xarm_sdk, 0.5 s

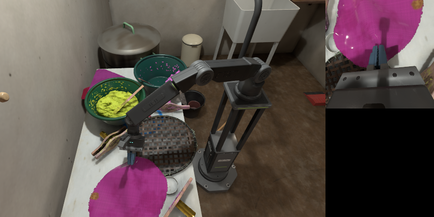R 580 293 828, 12 67 -73, 98 -17 0, 2. Camera 481 690 1599, -5 -66 -75, -100 7 1
arm.set_servo_cartesian([580.1, 293.2, 827.7, 179.7, -42.7, 80.2])
arm.set_gripper_position(17)

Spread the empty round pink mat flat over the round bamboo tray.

arm.set_servo_cartesian([572.7, 286.1, 829.7, 179.9, -43.0, 79.0])
arm.set_gripper_position(0)
